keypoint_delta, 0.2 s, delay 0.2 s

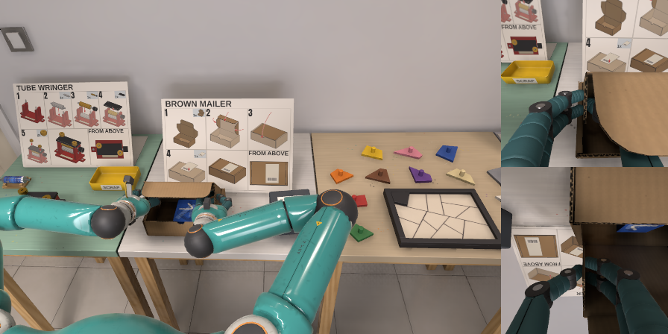R -135 728 735, 4 35 94, -100 5 2, 0, tips 0 -8 145, 12 6 146, -12 6 146. L -330 723 744, 6 51 85, 99 4 -10, 0, tips 0 8 144, 12 -7 146, -12 -6 146. Base. Camera 840, -3 64 76, 100 5 0

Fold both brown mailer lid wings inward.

R499502502501501500501502500t500522488i500483492m500486493 L501499501506500500497500501t500504500i500496500m500496501 B500500500
